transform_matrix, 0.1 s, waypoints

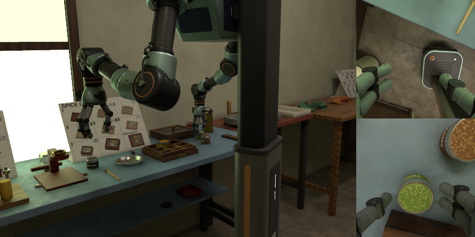R 415 -528 51, 0 0 -100, -1 100 0, 65, tips 0 -42 145, 12 40 147, -12 40 147. L 332 299 244, 0 0 -100, 0 -100 0, 65, tips 0 42 146, 12 -41 147, -12 -41 147. Base. Camera -463 1010 486, 54 -82 -20, -84 -55 -3
right matrix: -1.000 -0.006 -0.003 0.415 -0.006 1.000 0.002 -0.528 0.003 0.002 -1.000 0.051; gripper: 0.065; thumb: 0.000 -0.042 0.145; index: 0.012 0.040 0.147; middle: -0.012 0.040 0.147
left matrix: 1.000 0.001 -0.002 0.332 0.001 -1.000 0.001 0.299 -0.002 -0.001 -1.000 0.244; gripper: 0.065; thumb: 0.000 0.042 0.146; index: 0.012 -0.041 0.147; middle: -0.012 -0.041 0.147
base: 0.000 0.000 0.000

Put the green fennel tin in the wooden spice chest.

right matrix: -1.000 0.002 -0.003 0.415 0.002 1.000 -0.002 -0.528 0.003 -0.002 -1.000 0.050; gripper: 0.066; index: 0.012 0.041 0.147; middle: -0.012 0.041 0.147
left matrix: 1.000 0.001 -0.001 0.332 0.001 -1.000 0.001 0.300 -0.001 -0.001 -1.000 0.244; gripper: 0.066; index: 0.012 -0.040 0.147; middle: -0.012 -0.040 0.147
base: 0.000 0.000 0.001
